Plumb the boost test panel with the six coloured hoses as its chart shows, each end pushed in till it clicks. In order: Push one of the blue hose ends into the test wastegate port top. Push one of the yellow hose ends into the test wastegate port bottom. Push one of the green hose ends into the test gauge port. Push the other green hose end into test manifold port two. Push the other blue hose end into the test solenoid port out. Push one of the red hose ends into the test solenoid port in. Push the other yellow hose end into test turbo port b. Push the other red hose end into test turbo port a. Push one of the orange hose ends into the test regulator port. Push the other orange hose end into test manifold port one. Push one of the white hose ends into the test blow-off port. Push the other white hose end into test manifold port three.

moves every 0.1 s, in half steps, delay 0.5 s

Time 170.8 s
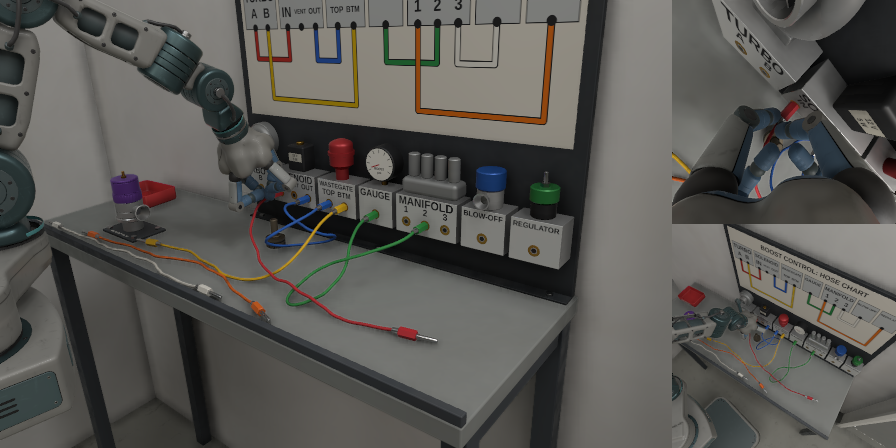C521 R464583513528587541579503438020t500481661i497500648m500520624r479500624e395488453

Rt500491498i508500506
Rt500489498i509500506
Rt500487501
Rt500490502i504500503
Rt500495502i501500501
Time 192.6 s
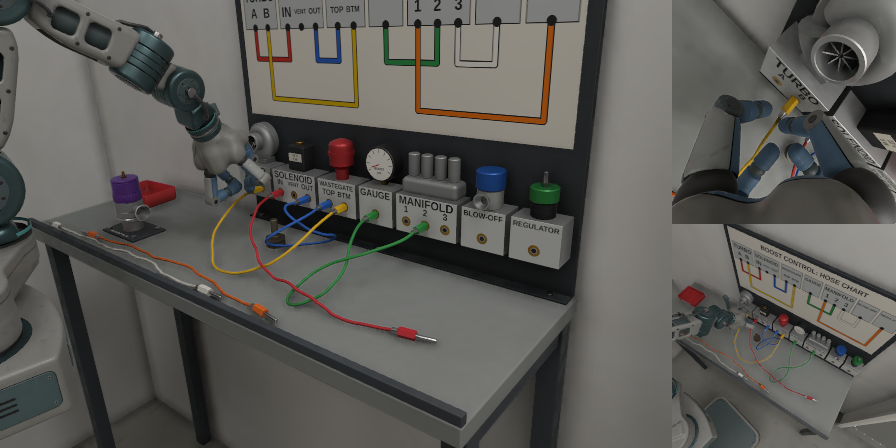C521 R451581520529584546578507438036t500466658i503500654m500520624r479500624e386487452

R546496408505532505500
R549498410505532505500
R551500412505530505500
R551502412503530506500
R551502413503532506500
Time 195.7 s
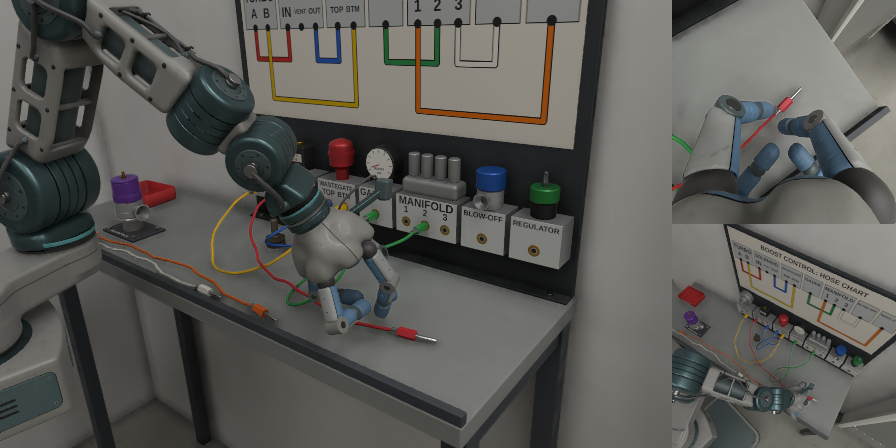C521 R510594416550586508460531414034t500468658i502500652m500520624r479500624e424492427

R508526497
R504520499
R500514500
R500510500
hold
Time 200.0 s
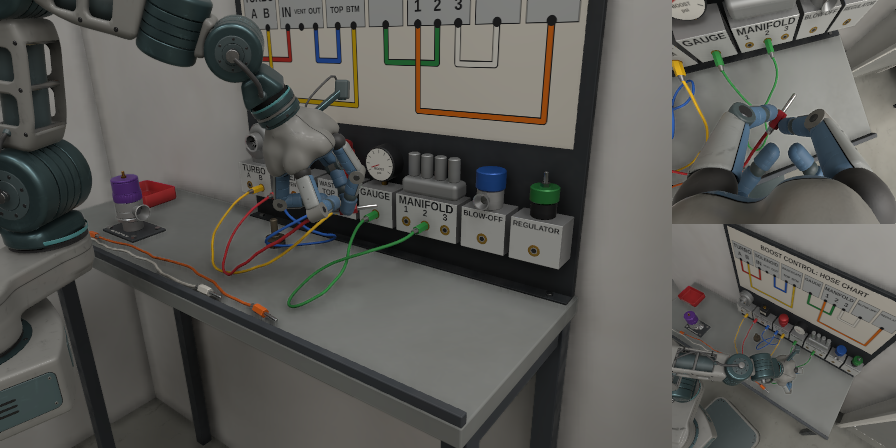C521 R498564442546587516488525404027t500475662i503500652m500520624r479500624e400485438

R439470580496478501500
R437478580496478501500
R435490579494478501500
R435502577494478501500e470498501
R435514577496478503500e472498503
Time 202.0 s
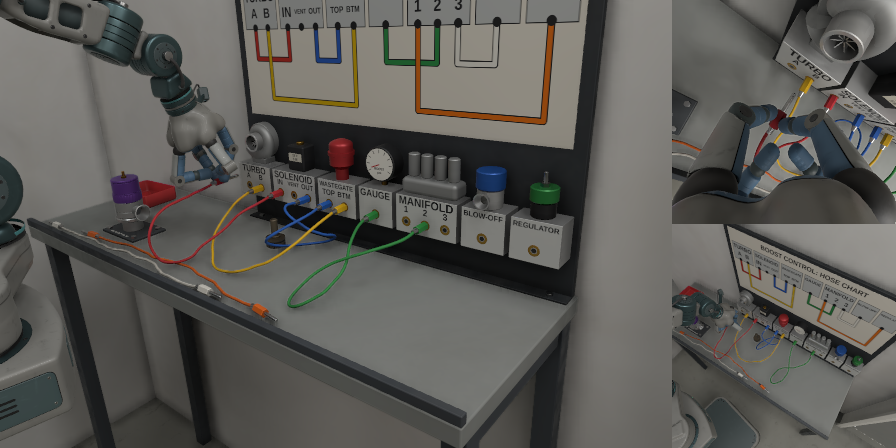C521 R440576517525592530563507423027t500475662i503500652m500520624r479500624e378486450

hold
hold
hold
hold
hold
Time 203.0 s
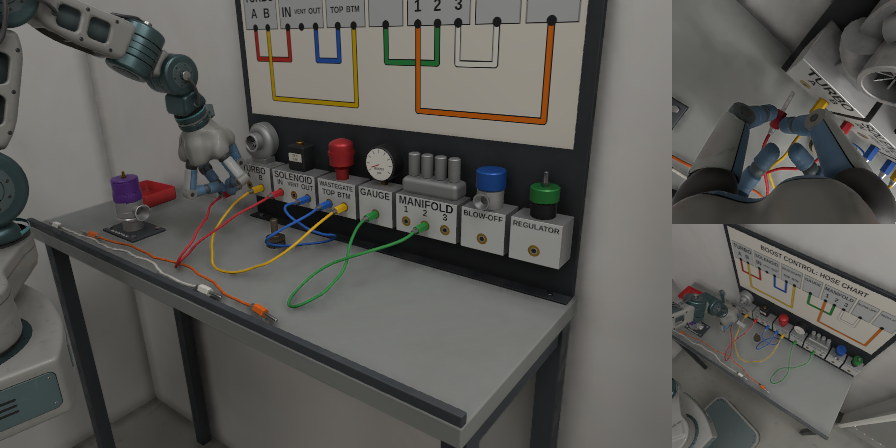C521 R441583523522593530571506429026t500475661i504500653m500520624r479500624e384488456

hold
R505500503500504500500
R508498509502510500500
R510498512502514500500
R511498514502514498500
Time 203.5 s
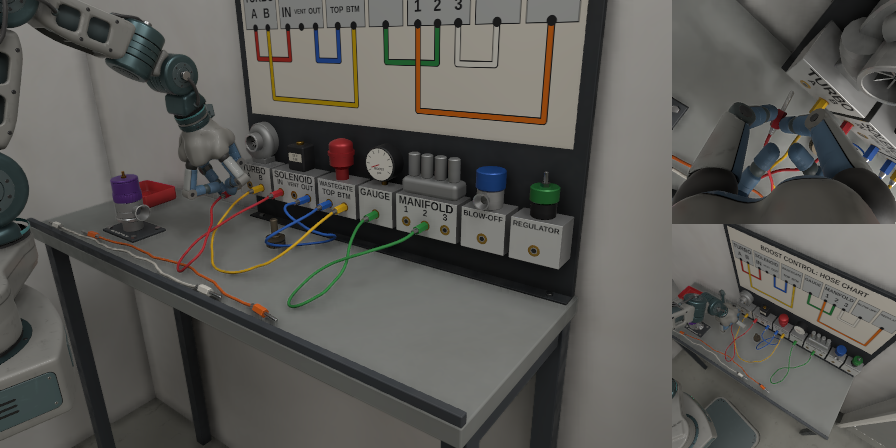C521 R441583523522593530571506429026t500475661i505500653m500520624r479500624e384488456

R512498512504510497500
R510498512505504495500
R510500510510500490500
R512500512519500482500
R515498516525500479500t500510496i501500500
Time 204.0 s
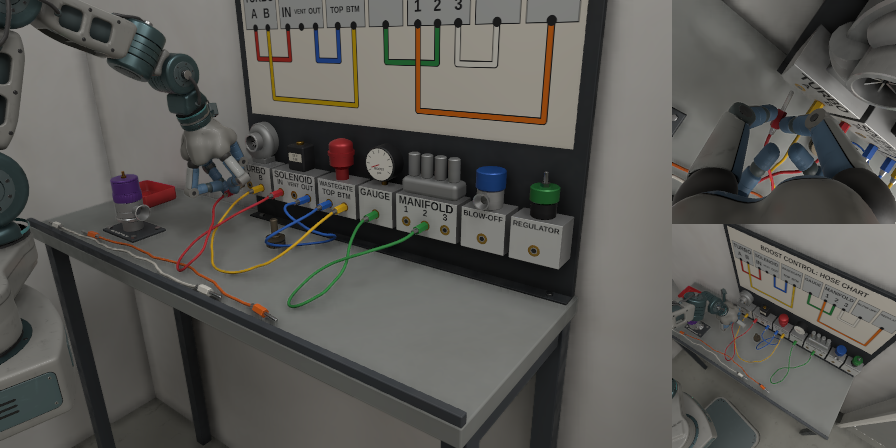C521 R443583524524592530566507425026t500475661i505500653m500520624r479500624e385488457

R508502509523500480500i499500500
R507498507521500482500
R505500507516500487500
Ri499500499
hold
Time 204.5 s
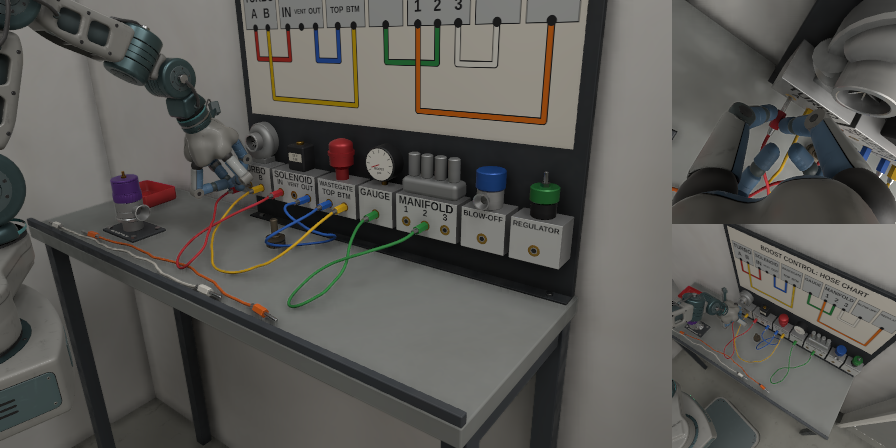C521 R446583528532588536564508423026t500475661i504500653m500520624r479500624e384489458

hold
Rt500496499i497500499
hold
Rt500496499
Rt500496499i499500499
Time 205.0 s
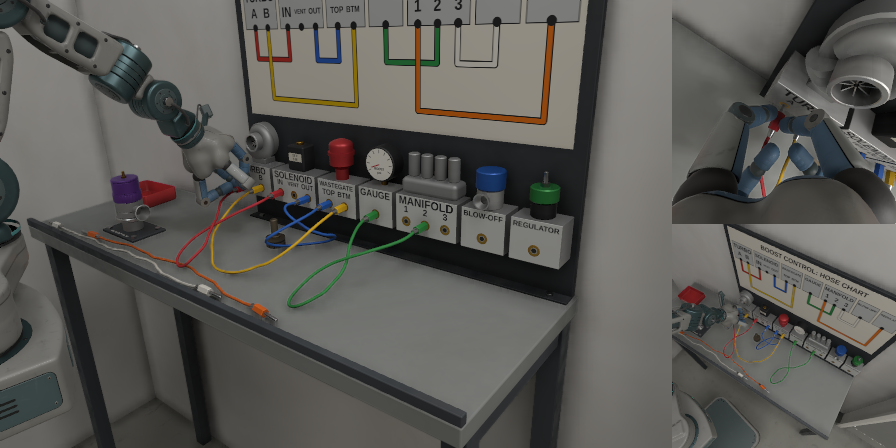C521 R447583529542577548565512425026t500475661i504500653m500520624r479500624e381488456

Rt500494500i499500499
Rt500492500
Rt500494501i498500499
R500500500
hold
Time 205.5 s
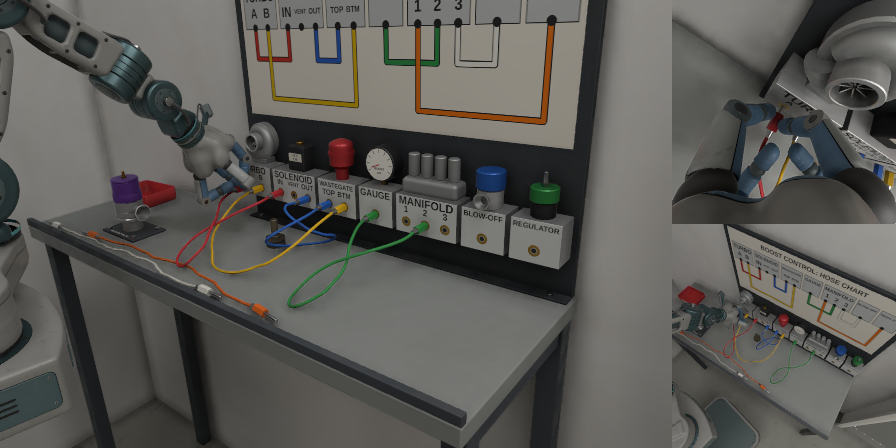C521 R447583529542577548565512425030t500472660i502500652m500520624r479500624e382488456

Ri498500499
hold
hold
R499500496498498500500
R497502494496494501500i498500499
R492502491494488503500
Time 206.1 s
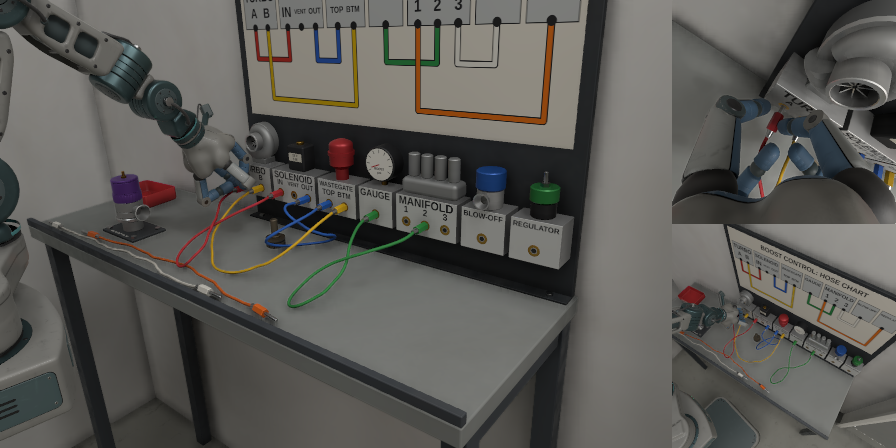C521 R447583529542577548565512425039t500463661i501500652m500520624r479500624e382488456

R490504488491484504500
R487504484489480504500
R485506486489480504500
R488504492492486503500
R493502497494490503500
R495500497i498500499
hold
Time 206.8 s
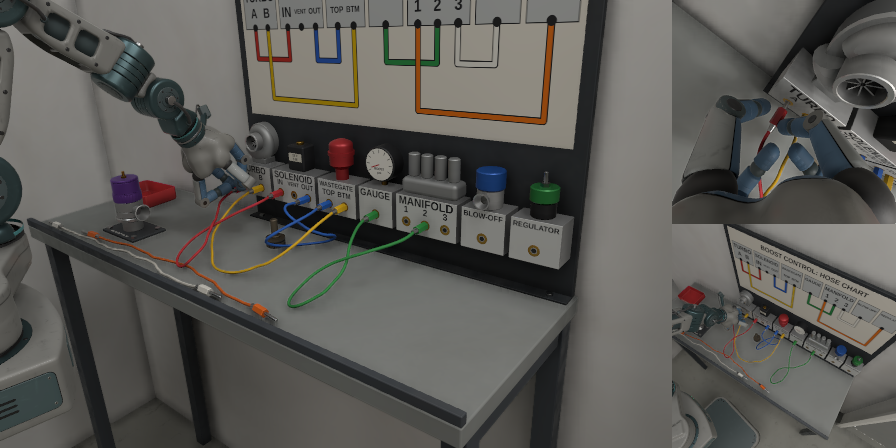C521 R446583528537579548570509430039t500463661i501500652m500520624r479500624e382488455

R500500500
hold
Rt500517497
Rt500512501
Rt500512501
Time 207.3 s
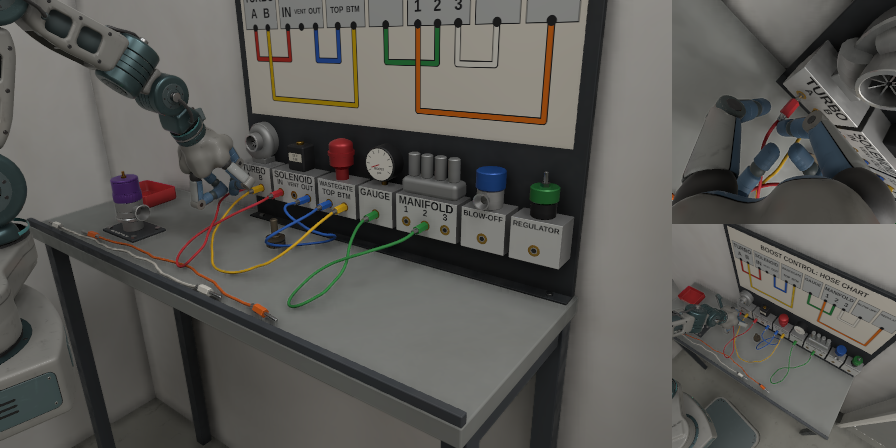C521 R443584525529584546578507438039t500463661i499500651m500520624r479500624e383487453

Rt500513499
Rt500515496
Rt500513496
Rt500520493
Rt500521492
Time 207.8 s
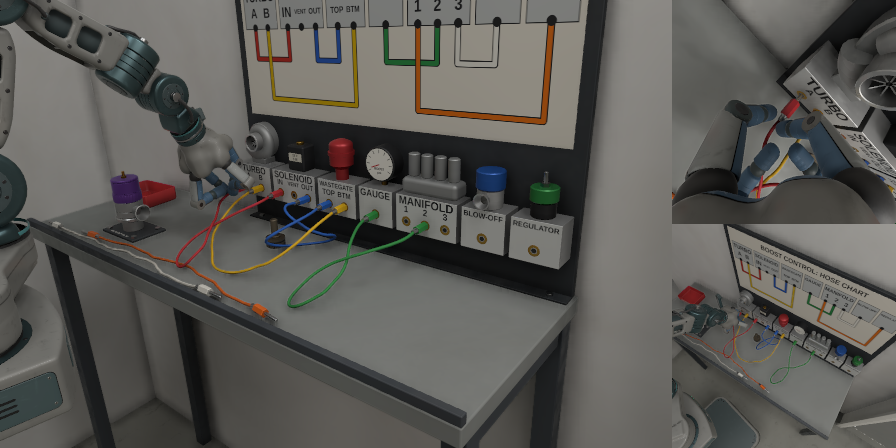C521 R443584525529584546578507438027t500475660i498500650m500520624r479500624e383487453

Rt500523489
Rt500527485
hold
hold
R502498502
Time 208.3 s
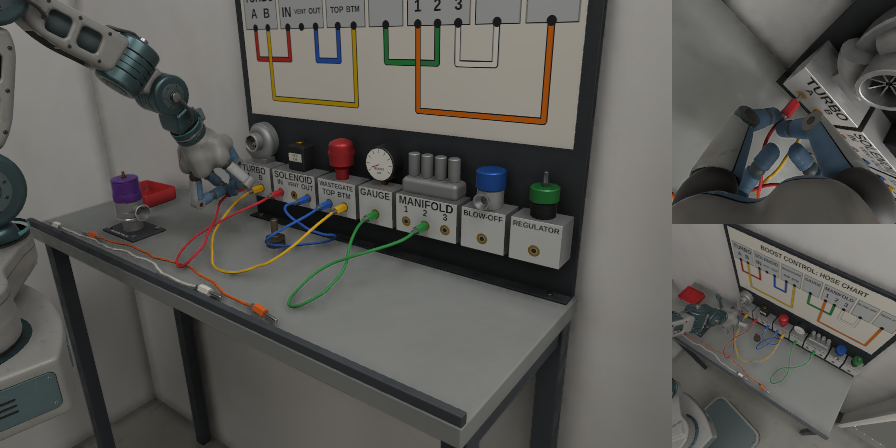C521 R443584525529584546578507438020t500481662i498500650m500520624r479500624e383487453

R505496505
R508496509
R513496514
R517496517
R520496519
R522498520
R525496524t500511494
R529496527t500518490
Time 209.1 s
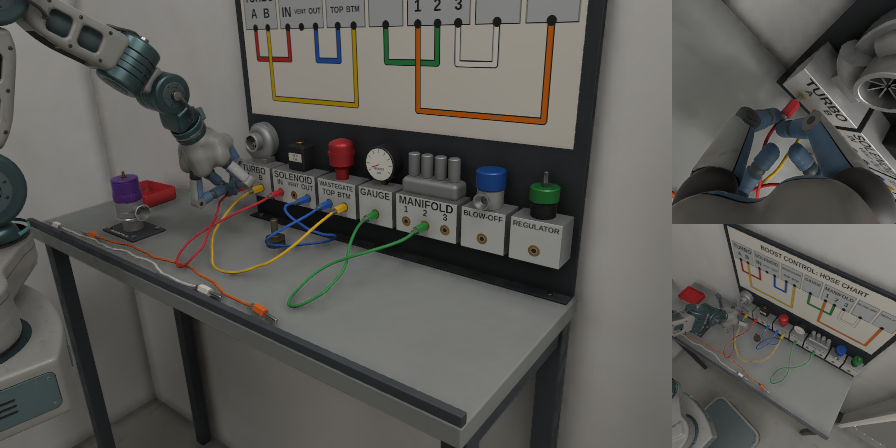C521 R443584526529584546578507438020t500482661i498500650m500520624r479500624e384487454

R530496529t500524486
R527494528t500526485
R524494522
R519494517
R514494512
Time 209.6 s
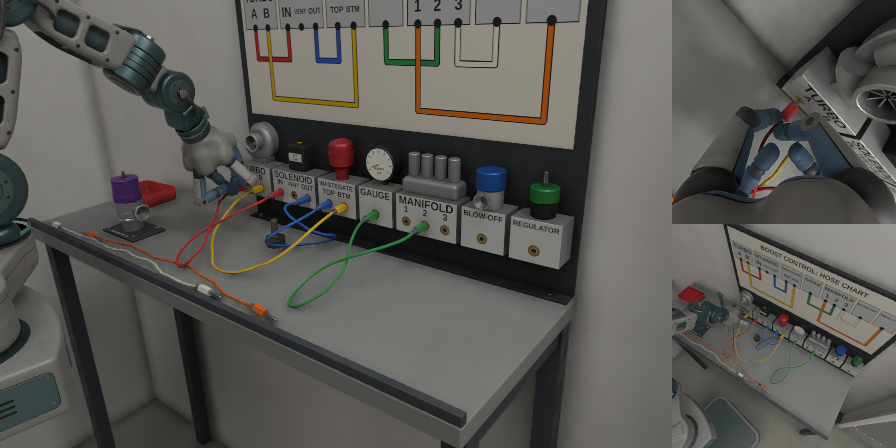C521 R444584527527585545579507439020t500482661i494500647m500520624r479500624e386488456

R512494508
R509494504
hold
hold
hold
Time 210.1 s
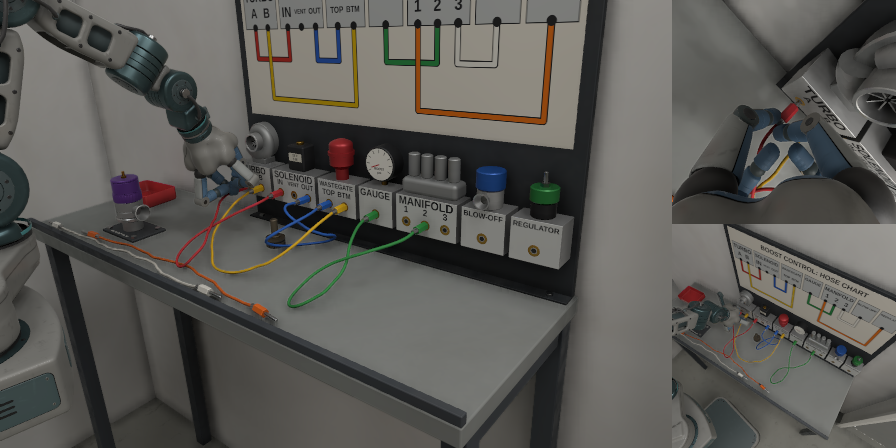C521 R444584528527585545580507440020t500482660i493500646m500520624r479500624e386488456

R512496510
R515496514
R519494517
R524494522
R525496524
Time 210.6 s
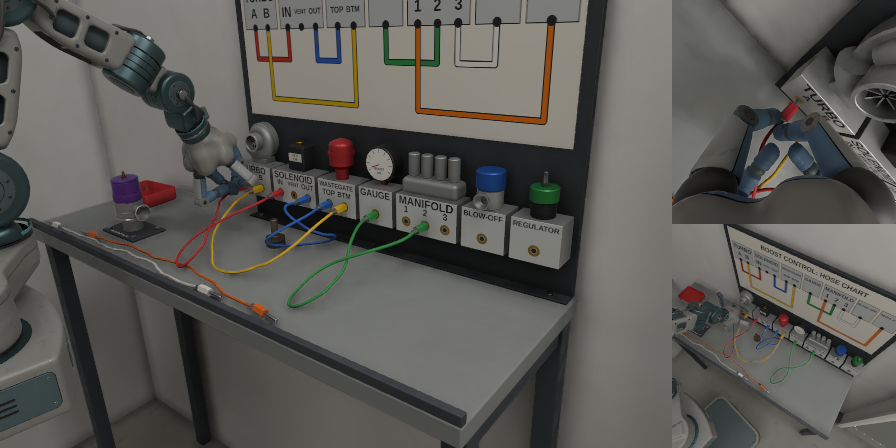C521 R444584527528584546579507439020t500482660i494500646m500520624r479500624e385488455

R525494524
R522494522
hold
R517494517
R512494510
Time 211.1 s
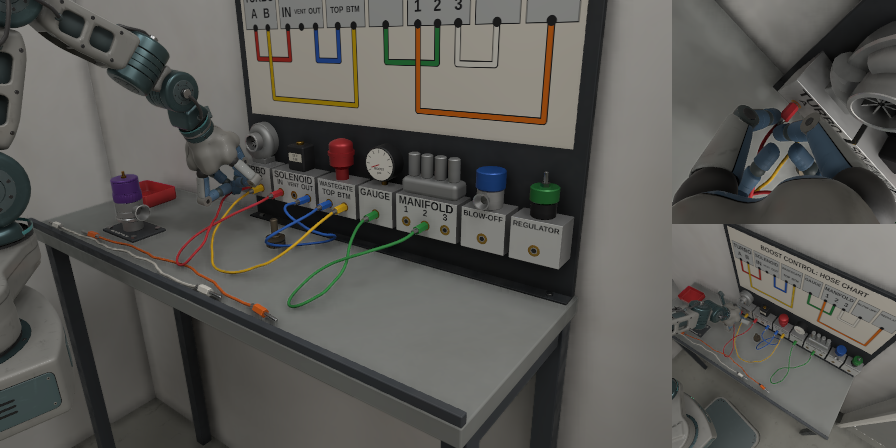C521 R446584529528585545579507439020t500482660i493500646m500520624r479500624e387488456

R507494505
R502494500
R499494496
R497494492
Rt500515495
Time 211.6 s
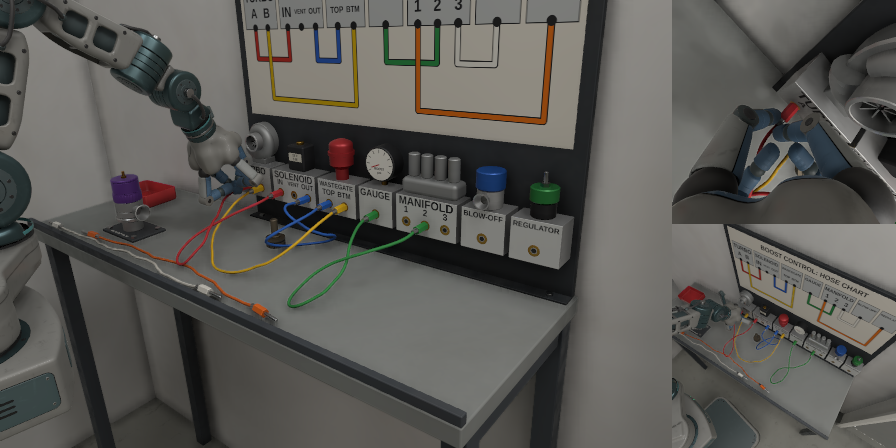C521 R446584529527585545579507440020t500482660i493500646m500520624r479500624e388488457

Rt500518493
Rt500519493
Rt500523489
Rt500509494i505500504
Rt500491498i507500505
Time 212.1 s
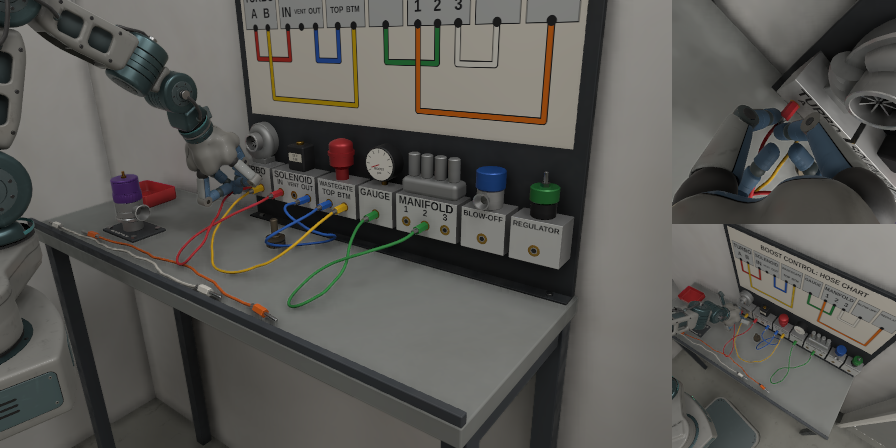C521 R446584529529584546579507438020t500482660i495500647m500520624r479500624e386488455

Rt500491498i508500506
Rt500491498i509500506
Rt500489498i508500506
Rt500485501i505500504
Rt500489502i501500501
Ri496500498
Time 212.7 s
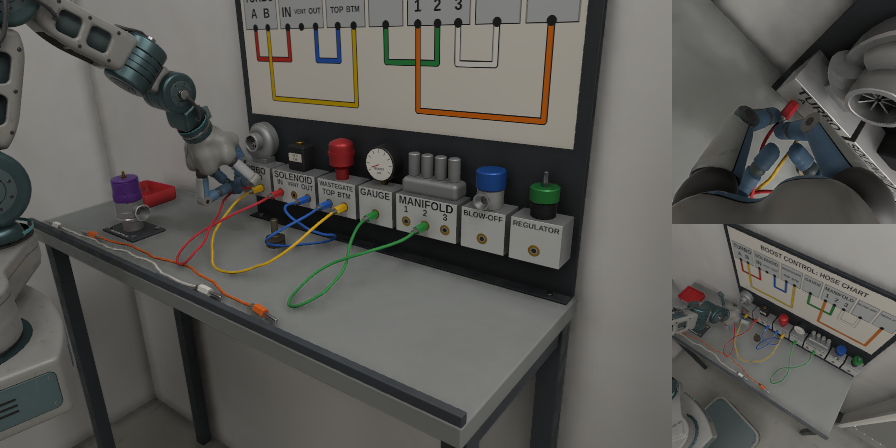C521 R445584528529584546578507438022t500480661i496500649m500520624r479500624e386488455

Rt500499501i493500494
Ri492500494
Ri492500493
Ri494500495
Rt500503499i501500500
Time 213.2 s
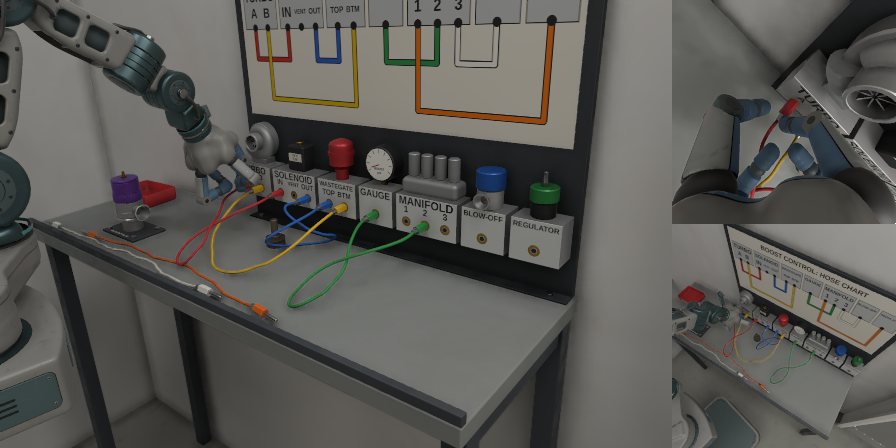C521 R445583528530584546578507438041t500461660i503500655m500520624r479500624e385488455

Rt500505498i505500503
R497494496t500506497i507500504
R494486489
R488478476500504500500t500503499
R485472464502508502500i502500501
